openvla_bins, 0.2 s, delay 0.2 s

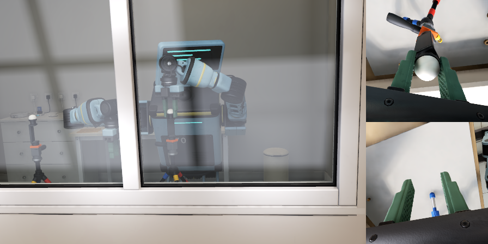R -302 142 1717, 3 98 18, 22 -18 96, 38. L -51 -31 1611, 5 98 17, 89 4 -46, 31. Base. Camera 643, -4 -98 -17

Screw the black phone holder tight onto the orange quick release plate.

128 128 128 128 128 128 88 129 129 128 128 137 130 66 128 128 128
